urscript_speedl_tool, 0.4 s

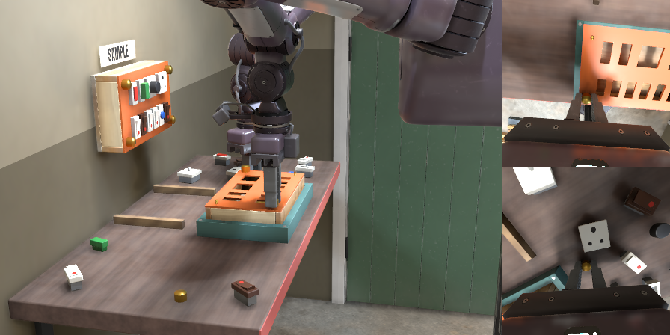R -8 417 1337, 0 100 0, 62 0 78, 17. L 29 360 1046, 0 100 0, 25 0 97, 17. Base. Camera 432, -1 28 96, 100 3 0

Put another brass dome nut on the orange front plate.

speedl(in_tool([0.000, 0.000, 0.000, 0.00, 0.00, 0.00]), a=5) # right
rq_move(224) # right
speedl(in_tool([0.001, 0.000, 0.001, 0.00, 0.00, 0.00]), a=5) # left
rq_move(180) # left
set_base([0.000, 0.000, 0.000])
